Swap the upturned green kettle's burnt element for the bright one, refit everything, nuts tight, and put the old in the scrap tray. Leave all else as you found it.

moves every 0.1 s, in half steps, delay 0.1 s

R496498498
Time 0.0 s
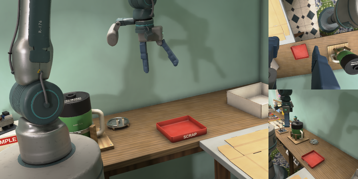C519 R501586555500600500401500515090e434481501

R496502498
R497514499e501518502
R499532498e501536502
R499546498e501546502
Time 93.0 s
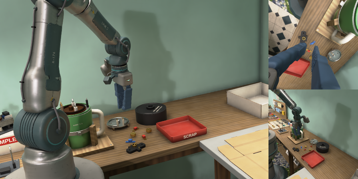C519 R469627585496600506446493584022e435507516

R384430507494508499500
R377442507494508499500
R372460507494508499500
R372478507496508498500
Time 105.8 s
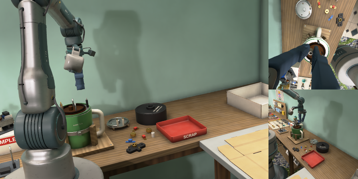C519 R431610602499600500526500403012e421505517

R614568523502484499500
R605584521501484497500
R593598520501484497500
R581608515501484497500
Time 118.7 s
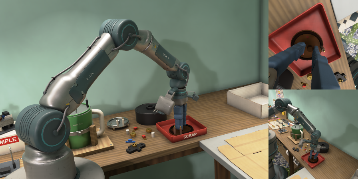C519 R529665603496600492457491410026e477549550

R481440507500494500500
R463448516500488500500
R433458528502476499500
R408466541502464499500
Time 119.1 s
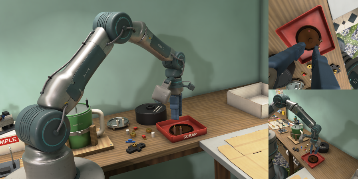C519 R524654605497600492463491408026e473543549

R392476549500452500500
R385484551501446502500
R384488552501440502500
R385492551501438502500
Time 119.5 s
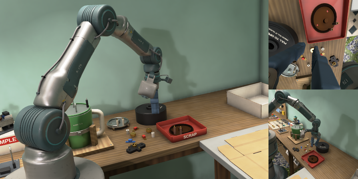C519 R502650616500600492497492400026e460536552

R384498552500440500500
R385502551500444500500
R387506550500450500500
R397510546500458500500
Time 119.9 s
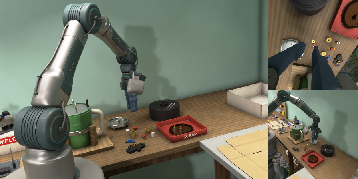C519 R478650627504600492540492409026e447534557

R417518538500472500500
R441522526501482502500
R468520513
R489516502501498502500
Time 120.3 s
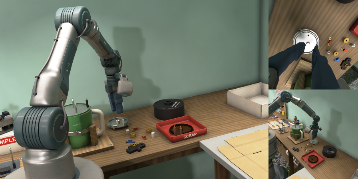C519 R462654634505600493557491418026e439536562

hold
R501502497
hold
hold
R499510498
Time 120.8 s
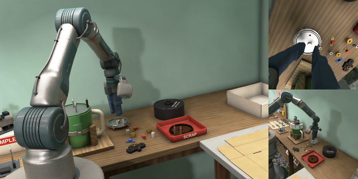C519 R461656635505600493557492418026e438537563

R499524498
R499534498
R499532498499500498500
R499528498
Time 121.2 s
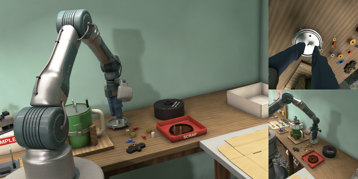C519 R461661635505600493557492418026e439540565

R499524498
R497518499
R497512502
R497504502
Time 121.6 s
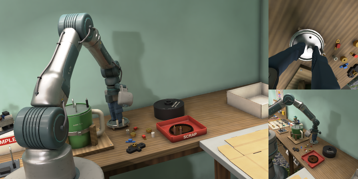C519 R461667635505600492557491418026e439543567

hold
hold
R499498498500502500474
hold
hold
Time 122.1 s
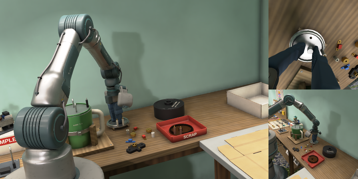C519 R461668635505600492556491418026e439544568

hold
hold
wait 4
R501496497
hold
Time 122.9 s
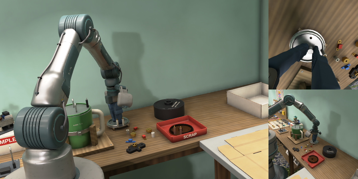C519 R461668635505600492556491418017e439544568

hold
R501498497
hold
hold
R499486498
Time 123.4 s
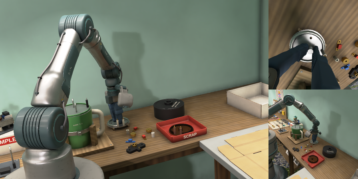C519 R461668635505600493556491418017e439544568

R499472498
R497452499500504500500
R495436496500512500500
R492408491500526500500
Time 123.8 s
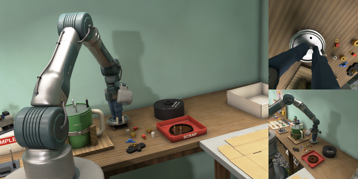C519 R461663635505600492555491417017e439541566

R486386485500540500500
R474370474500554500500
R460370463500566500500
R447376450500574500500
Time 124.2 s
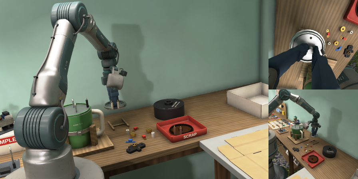C519 R458641632503600492530491405017e436530557

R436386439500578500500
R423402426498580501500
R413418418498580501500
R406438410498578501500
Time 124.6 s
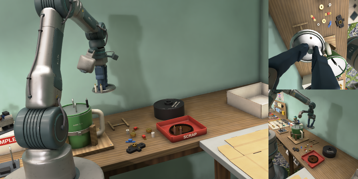C519 R446618620499600492475492403017e429516540

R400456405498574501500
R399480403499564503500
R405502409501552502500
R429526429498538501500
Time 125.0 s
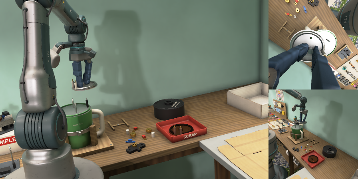C519 R426609601495600494430492429017e421506519

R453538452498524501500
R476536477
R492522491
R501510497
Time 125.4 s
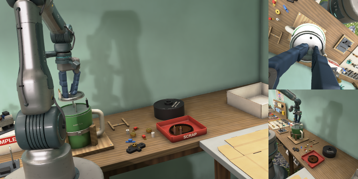C519 R415615590493600495417492445017e418504511

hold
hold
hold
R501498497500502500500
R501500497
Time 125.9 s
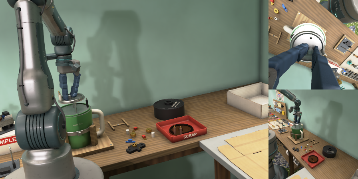C519 R415617590493600495417491444017e418504512

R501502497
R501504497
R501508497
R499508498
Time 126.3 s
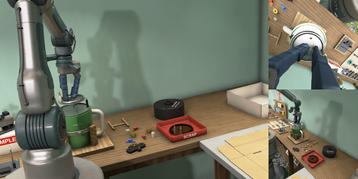C519 R415618590493600495417491445017e418504513

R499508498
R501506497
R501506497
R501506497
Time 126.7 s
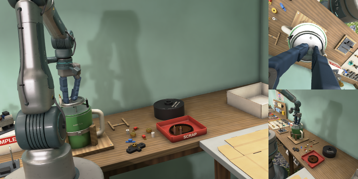C519 R415620590493600495417491445017e418504514

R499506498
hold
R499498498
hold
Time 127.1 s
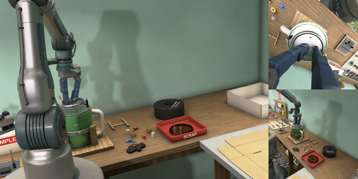C519 R415622590493600495417491445017e418505515

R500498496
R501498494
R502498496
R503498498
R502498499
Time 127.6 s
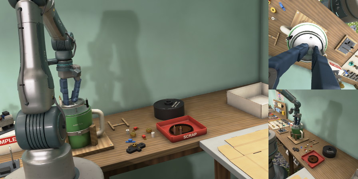C519 R415622590493600495417491445017e418504515

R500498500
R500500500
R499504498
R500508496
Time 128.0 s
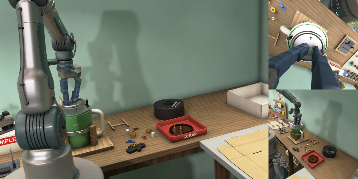C519 R415622590493600495417491445017e418505515

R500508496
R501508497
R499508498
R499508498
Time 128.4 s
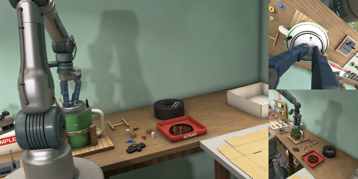C519 R415625590493600495417491445017e418505516

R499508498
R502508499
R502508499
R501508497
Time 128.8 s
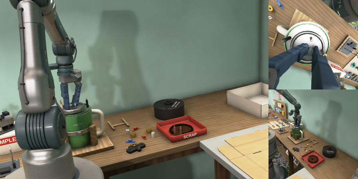C519 R415627590493600495417491445017e418505518

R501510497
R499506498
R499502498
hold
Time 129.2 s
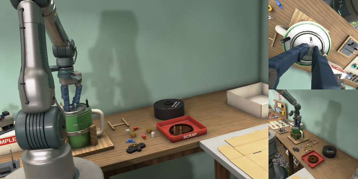C519 R415629590493600495417492445017e418506519

hold
R501500497
R501498497501500502510
R501498497501500502509
R498498497
hold
R499494498
